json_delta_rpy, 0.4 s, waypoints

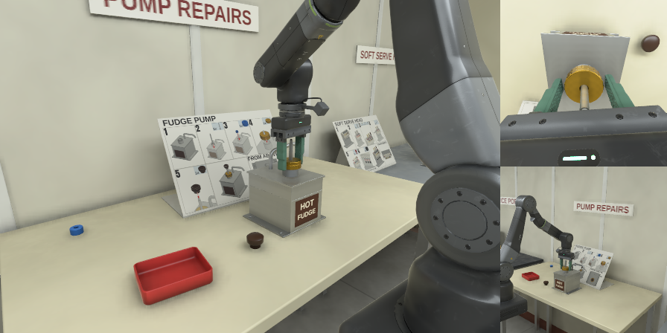R 513 -88 164, 0 0 -100, -22 97 0, 63. Base. Camera -54 421 373, 80 -54 -28, -56 -83 -1

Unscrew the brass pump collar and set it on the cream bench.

{"arm": {"position": {"x": 0.2, "y": 0.6, "z": 0.7}, "rotation": {"roll": -0.1, "pitch": 0.1, "yaw": -46.6}}, "base": {"forward": 0.6, "left": 0.3, "turn_left": 0.0}}
